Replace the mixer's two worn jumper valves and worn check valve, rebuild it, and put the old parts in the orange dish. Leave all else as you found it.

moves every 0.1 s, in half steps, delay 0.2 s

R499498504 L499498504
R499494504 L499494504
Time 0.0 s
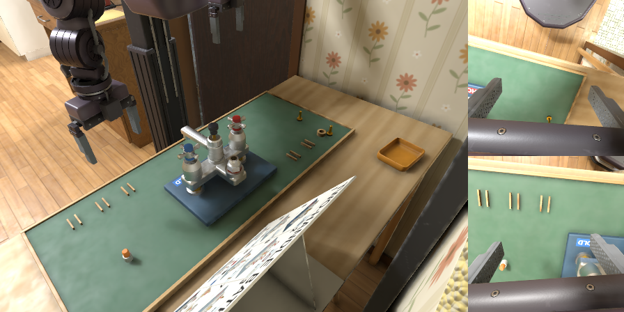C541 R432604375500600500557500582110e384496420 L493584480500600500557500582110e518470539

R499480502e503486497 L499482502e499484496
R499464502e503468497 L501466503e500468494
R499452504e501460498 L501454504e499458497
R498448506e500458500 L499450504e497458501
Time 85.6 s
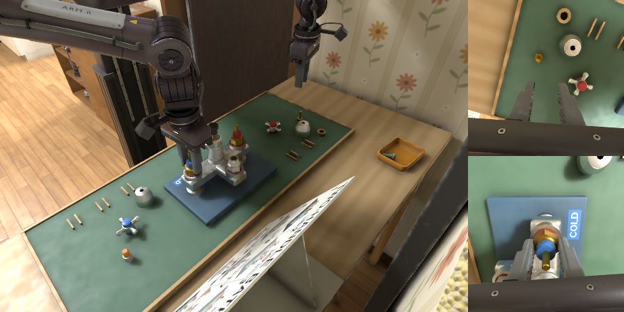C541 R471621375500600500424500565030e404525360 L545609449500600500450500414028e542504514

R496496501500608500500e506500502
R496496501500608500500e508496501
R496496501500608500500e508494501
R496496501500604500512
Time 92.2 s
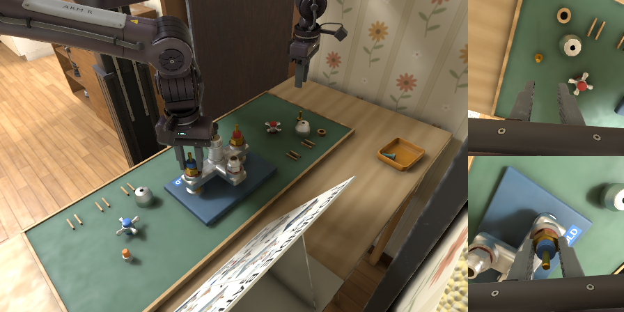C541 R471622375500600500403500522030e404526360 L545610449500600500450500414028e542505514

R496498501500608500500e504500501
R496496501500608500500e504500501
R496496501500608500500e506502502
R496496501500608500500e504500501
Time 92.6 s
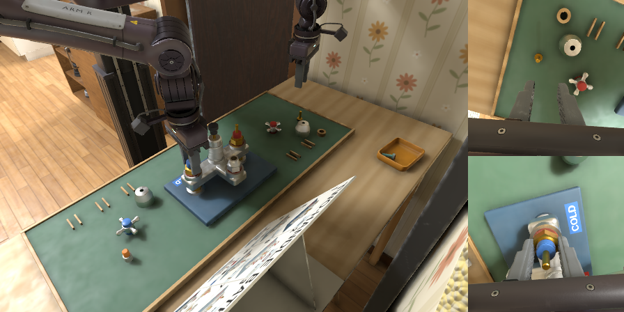C541 R471622375500600500451500587030e404526360 L545610448500600500450500414028e542504514

R496496501500608500500e506500502
R496496501500604500512e510494501
R496496501500586500500
R496496501500562500500
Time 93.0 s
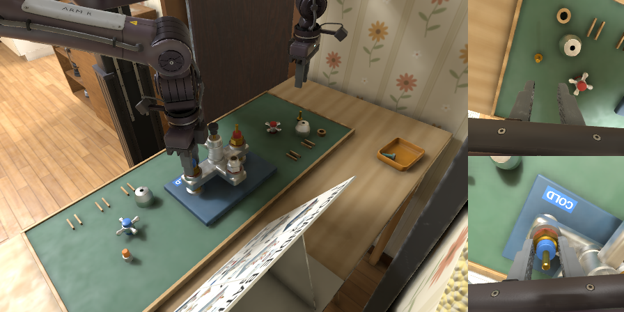C541 R471622375500600500522500598030e403526360 L545609448500600500450500414028e542504514

R496498501500534500500
R497500501
hold
hold
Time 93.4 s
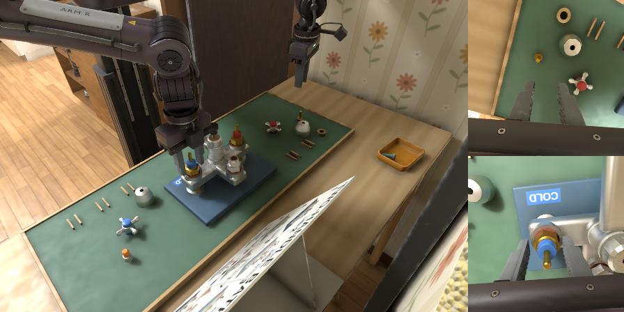C541 R471621375500600500573500568042e403527360 L545609448500600500450500414028e542504514

hold
hold
R496498501500454500500
R496498501500408500500e513476498
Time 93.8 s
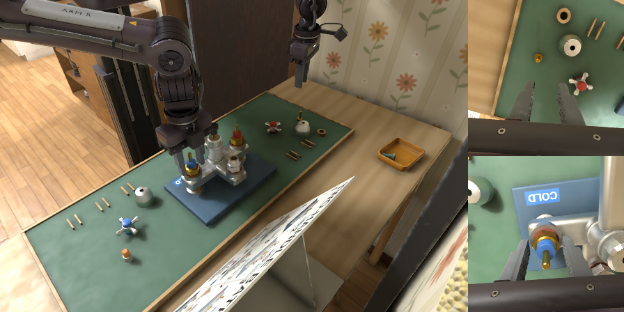C541 R471621375500600500573500568042e403527360 L545610448500600500450500414028e542504514

R497498501500394500500
R497498501500392500500
R497500501500392500500
R498498499500392500500e519468500
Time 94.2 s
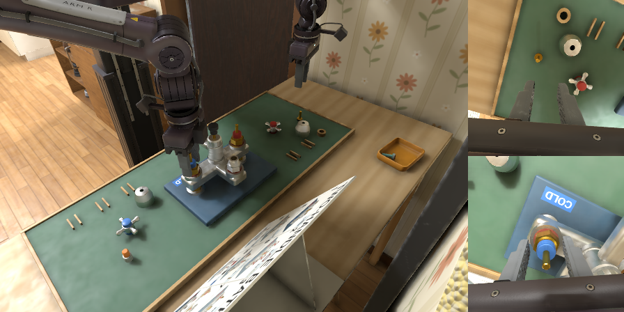C541 R471621375500600500516500599042e405523360 L545609448500600500450500414028e542504514

R497498501500392500500
R497498501500394500500
R496498501500394500500
R496498499500392500500e517468506
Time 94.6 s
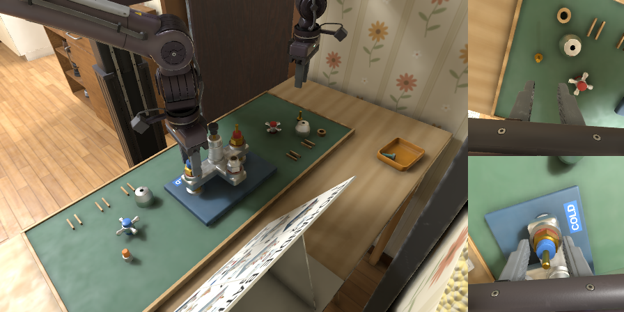C541 R471621375500600500446500584042e408517360 L545610449500600500450500414028e542505514

R498498499500394500500
R497500501500394500500
R497500501501392498500e519470507
R498498499501392498500
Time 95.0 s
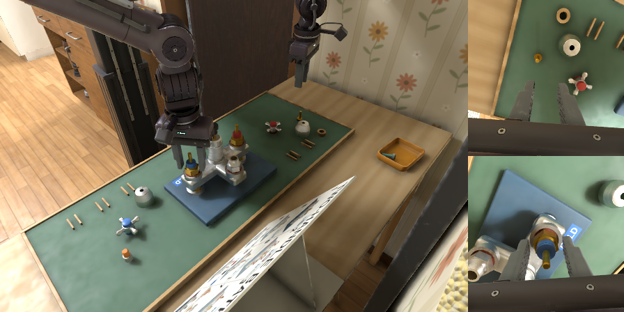C541 R471621375499600500400499507042e411511361 L545610448500600500449500414028e542504513

R496498501500394500500e514480507
R496498501500394500500e509494505
R496498501500392500500e504498501
R498498499500392500500e504502501
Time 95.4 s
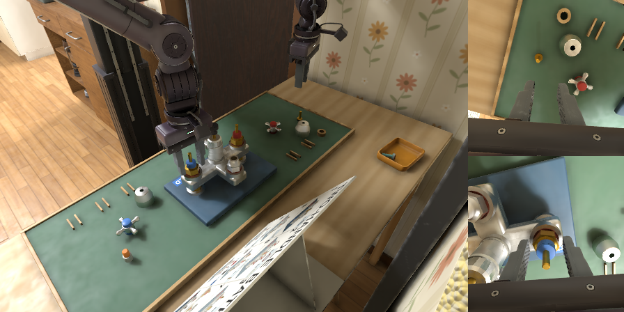C541 R471622375500600500428500431042e414505362 L545610449500600500450500414028e542504514

R498500499500394500500e504502501
R497498501500396500460e502504501
R499496502500414500500e502504501
R497498501500438500500e499506497
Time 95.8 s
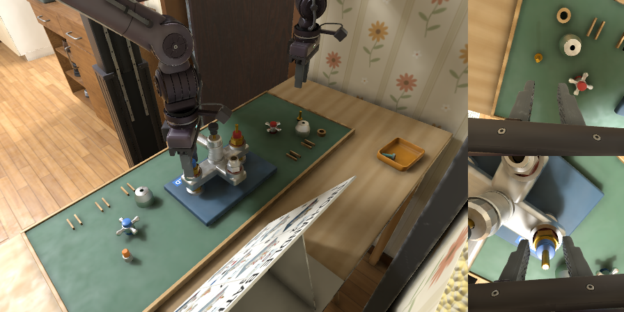C541 R471622375500600500492500400042e415504362 L545610448500600500449500414028e542504514

R496500499500468500500
R496500499500490500500
hold
hold
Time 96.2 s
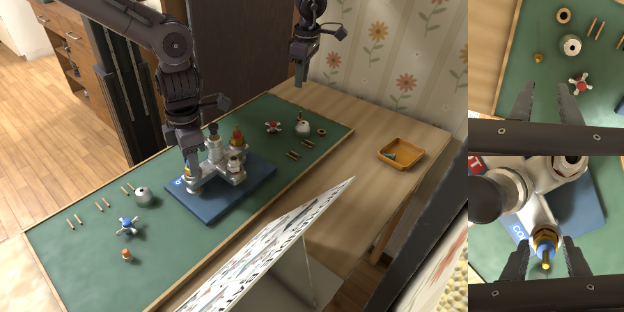C541 R471621375500600500540500408042e414505362 L545609448500600500450500414028e542504514

hold
hold
hold
R497498501501546498500
R497498501501592498500
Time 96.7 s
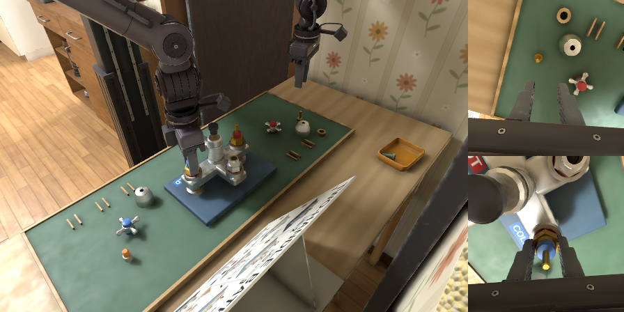C541 R471621375500600500540500408030e414505362 L545610448500600500450500414028e542504514

R497498501500606500500
R497498501500606500500
R497498501500606500500
R497498501500606500500e488528498
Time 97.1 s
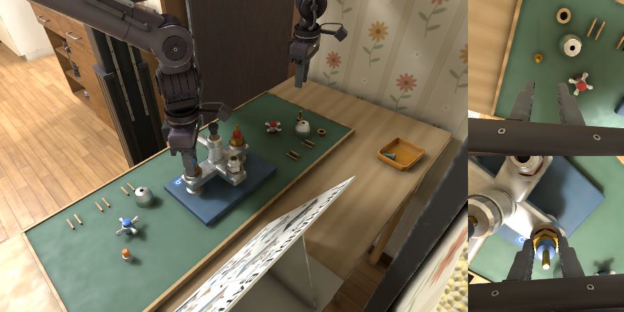C541 R471621375500600500486500401030e411510361 L545609448500600500450500414028e542504514

R497498501500606500500
R497498501498606499500
R497498501498606499500
R496498501500606500500e493524502
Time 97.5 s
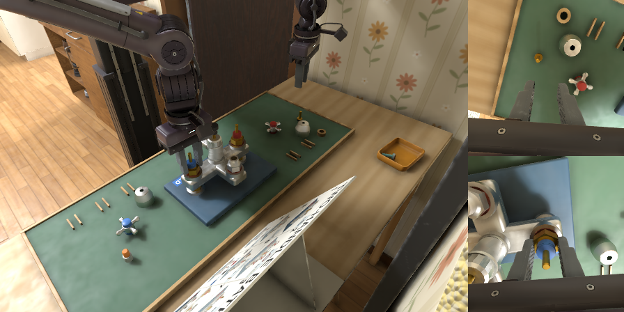C541 R471621375499600500418500443030e408517360 L545609448500600500450500414028e542504514

R496498501500608500500
R496498501500608500500
R496498501500606500500
R496498501500602500500e497518503
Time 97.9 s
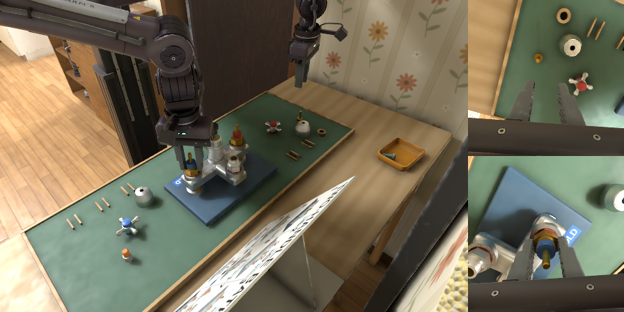C541 R471622375500600500402500522030e405523360 L545609448500600500450500414028e542504514

R496498501498584499500e504500501
R496498501498564499500
R496498501500550500500e504500501
R496498501500540500500
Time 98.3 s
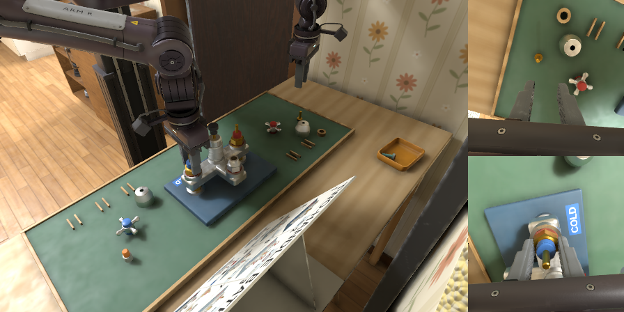C541 R471622375500600500443500582030e404526360 L545609448500600500450500414028e542504514

R496498501500532500500
R496498501500528500500e504500501
R496498501500518500500
hold
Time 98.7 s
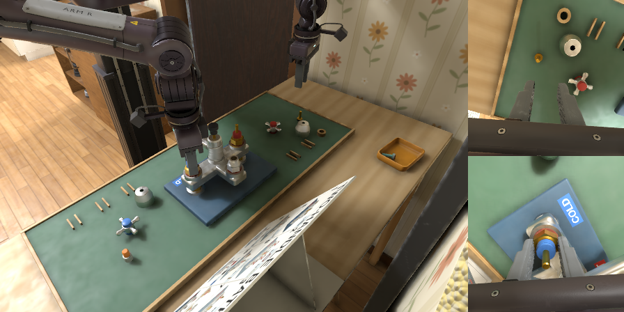C541 R471622375500600500471500596030e404527360 L545610448500600500450500414028e542504514

hold
R496498501500504500515
hold
hold
hold
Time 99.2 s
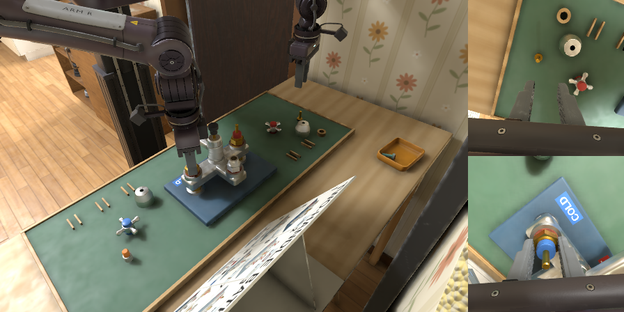C541 R471622375500600500478500597030e404527360 L545610448500600500450500414028e542504514

hold
hold
R499494502
R497476501
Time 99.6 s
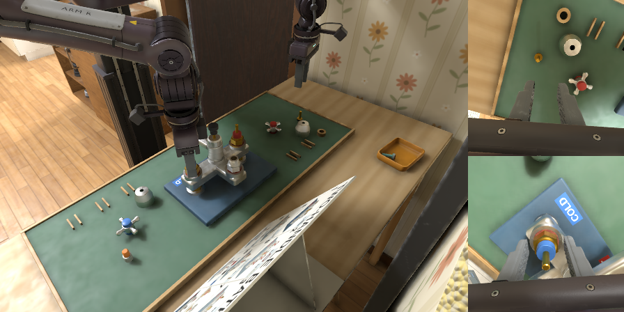C541 R471621375500600500479500598045e404527360 L545609448500600500449500414028e542504514

R498454499500502500500e505466493
R499440502500510500500e512442491
R504430508500518500500e513436494
R514422520500524500500e527428501
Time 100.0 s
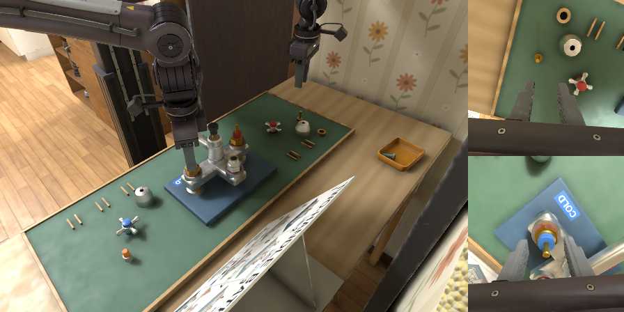C541 R471615375500600500481500598045e403523359 L545609448500600500450500414028e542504514

R527420531500528500500e538420511
R540428544500532500500e555426526
R551442554500536500500e564434535
R557470562500538500500e573452547
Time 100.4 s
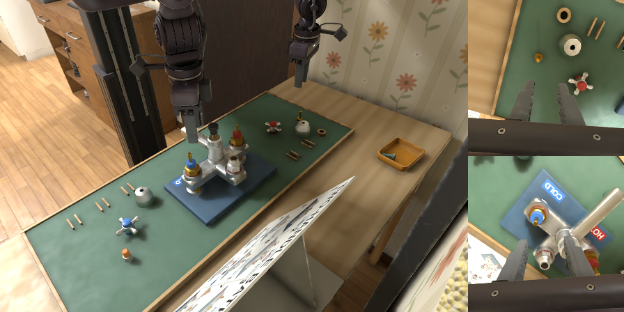C541 R476598380500600500501500600045e408507359 L545609448500600500450500414028e542505514

R562492564500538500500e574486549
R557520560500538500500e570524548
R546542550500538500500e558540541
R530554536501536498500e540546531
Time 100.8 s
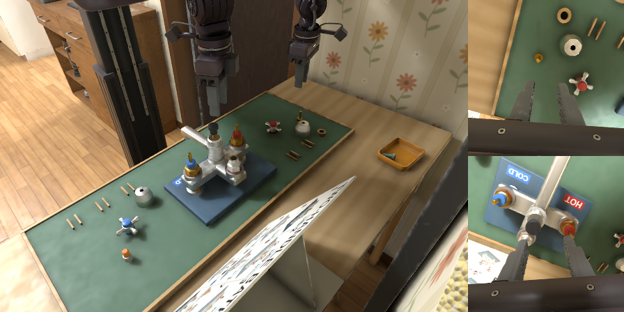C541 R490593394500600500530501596045e423497368 L545610449500600500450500414028e542504514

R517556523501536498500e528546523
R509552512501534498500
R504546508501530498500
R501538504500526500500
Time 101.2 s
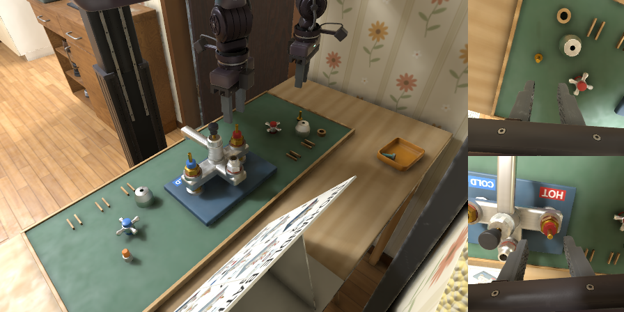C541 R497605401499600500555500583045e433506376 L545609448500600500450500414028e542505514

R499526502498522499500
R497514501499514497500
hold
hold
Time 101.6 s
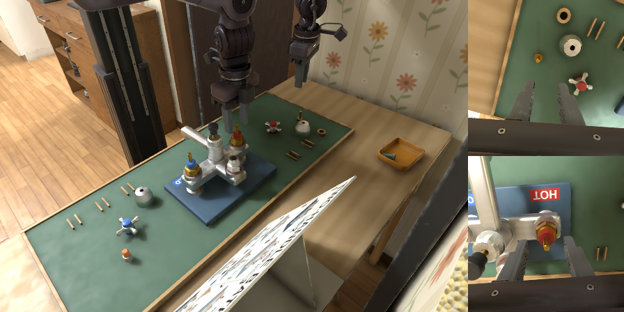C541 R498613402500600500570501571045e435513378 L545610448500600500449500414028e542504514

hold
R497516501500500500500
R497532501
R498534499
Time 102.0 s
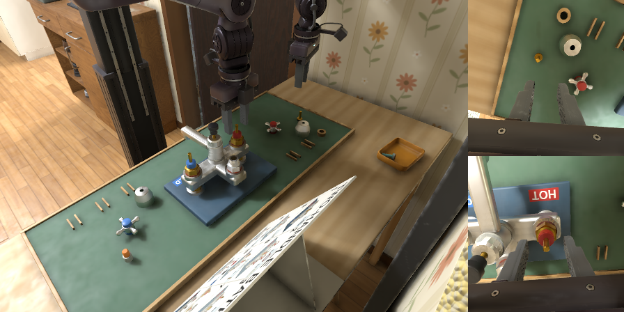C541 R498613402500600500571500571045e434514377 L545609448500600500450500414028e542504514

R498528499500500500460
R496518501500502500460
R496508501500500500460
hold
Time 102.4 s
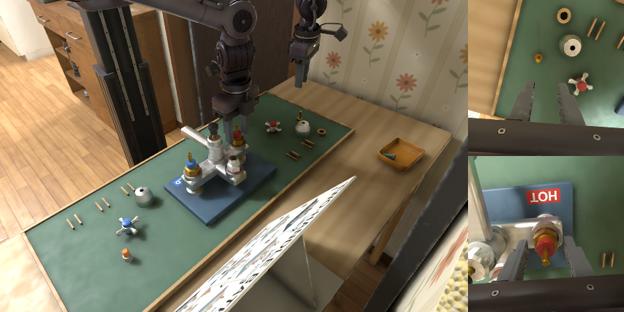C541 R498620401500600500571500570045e435518379 L545610448500600500450500414028e542504514

R497498501
R497498501500500500468
hold
hold
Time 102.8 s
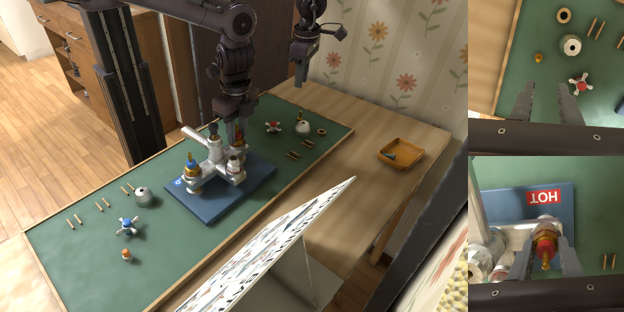C541 R498622402500600500571500570030e435519379 L545609448500600500450500414028e542504514

hold
R497498501500454500500
R497498501500408500500
R497498501500392500500
R497498501500392500500e514470514
R497498501500392500500
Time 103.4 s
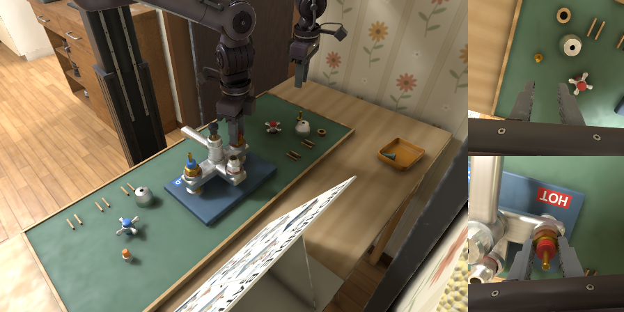C541 R498622402500600500543500590030e436517380 L545609448500600500450500414028e542504514

R497498501500392500500
R497498501500392500500e507490509
R497498501500392500500e499506502
R497498501502394501500e503506503
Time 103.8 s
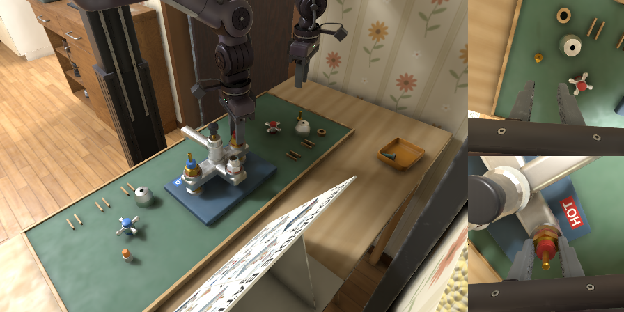C541 R498622401500600500452500588030e439510382 L545609448500600500450500414028e542504514

R497498501502394501500e503506503
R497498501500392500500e503504503
R497500501500392500500e505504504
R497500501500392500500e505504504
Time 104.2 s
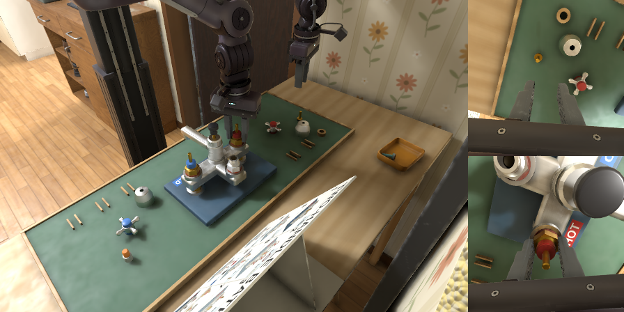C541 R498621401500600500403500524030e439510382 L545610448500600500449500414028e542504514

R497500501500390500500e503506503
R496500501500392500500e505500504
R496500501500392500500e505500504
R496500501500392500500e504506501
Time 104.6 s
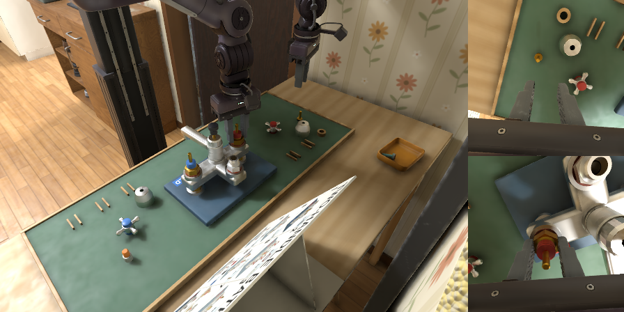C541 R498621401500600500412500452030e439510382 L545609448500600500450500414028e542505514

R496500501500392500500e504508501
R496500501500392500500e506508502
R496500501500392500500e503504503
R496500501500392500500e505502504
